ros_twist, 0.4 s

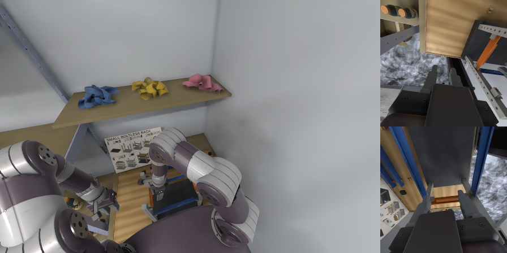R 333 63 216, 1 20 -98, -100 -5 -2, 69. L 298 278 271, -16 -6 -98, 0 -100 6, 31. Base. Camera 20 -24 987, 69 -23 -69, -32 -95 0

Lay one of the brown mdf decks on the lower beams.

right_twist: {linear: {x: 0.178, y: -0.177, z: 0.034}, angular: {x: -0.21, y: -0.17, z: 0.77}}
right_gripper: {position: 0.046}
left_twist: {linear: {x: 0.001, y: 0.000, z: 0.000}, angular: {x: 0.00, y: 0.00, z: 0.00}}
left_gripper: {position: 0.031}
cmd_vel: {linear: {x: 0.000, y: 0.000}, angular: {z: 0.000}}
